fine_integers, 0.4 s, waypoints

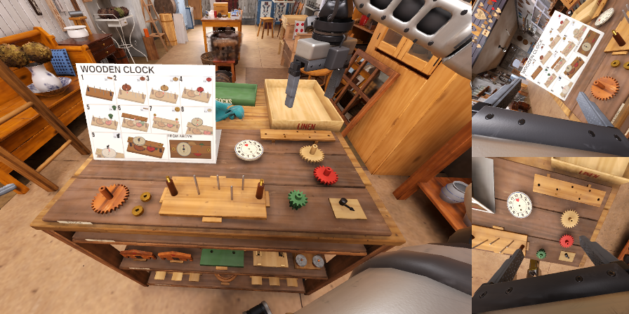R 426 -359 259, 0 0 -100, 0 -100 0, 110. L 479 293 244, 73 -65 -22, -39 -14 -91, 110. Base. Head -23 45. Camera 115 -32 465, 65 -27 -71, -39 -92 0
42639,-35859,25901,-31404,9,3,11000,47872,29285,24447,-12890,18401,-17553,11000,0,0,0,-3969,7849

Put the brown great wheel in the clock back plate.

42640,-35840,25903,-31409,12,0,11000,45661,25284,22299,-1453,20650,-15159,11000,6,2,9,-3943,7848
